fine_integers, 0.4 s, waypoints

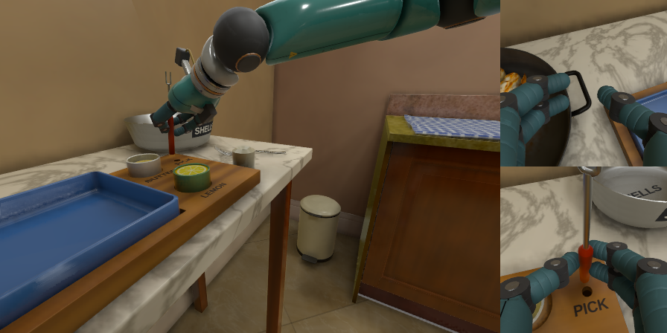R 596 -273 996, 83 6 -56, 7 -100 0, 5, tips 0 -11 145, 12 10 146, -12 12 147. L 480 214 1118, 76 -10 -64, -12 -99 1, 25, tips 0 22 146, 12 -21 147, -12 -21 147. Base. Head -46 20. Camera 173 -67 1073, 65 -67 -34, -72 -70 0
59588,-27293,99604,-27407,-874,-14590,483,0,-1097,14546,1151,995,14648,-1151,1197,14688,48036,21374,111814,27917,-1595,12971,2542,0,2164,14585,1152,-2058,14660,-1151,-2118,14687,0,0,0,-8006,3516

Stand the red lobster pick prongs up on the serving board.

58518,-27355,99002,-28018,-1232,-14322,0,0,-217,14163,1152,424,14448,-1152,368,14373,48027,21374,111814,27918,-1595,12971,2555,0,2161,14590,1152,-2075,14668,-1151,-2115,14693,-4,-7,1,-8003,3515
